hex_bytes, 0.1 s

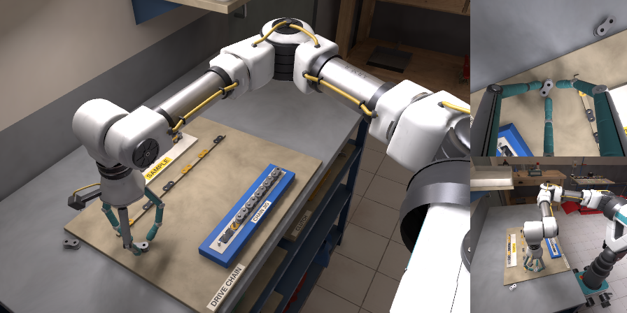R -217 661 508, 0 100 0, -9 0 100, 32, tips 0 -22 200, 20 11 199, -20 11 199. Base. Camera 694, -2 65 76, 100 3 0

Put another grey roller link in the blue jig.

8027FF80A800800800DC08008138007F27F8800800800800800800800
